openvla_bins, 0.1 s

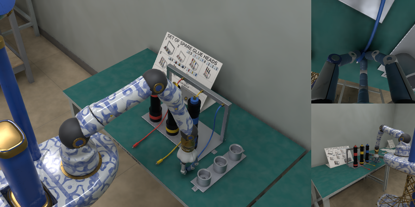R 142 305 1722, 0 74 67, 59 54 -60, 12, tips 0 -15 147, 10 8 145, -11 8 145. Base. Camera 2132, 0 -73 -68

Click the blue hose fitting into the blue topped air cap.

128 120 122 130 133 123 0 128 128 128 128 128 128 128 128 128 128 128 128
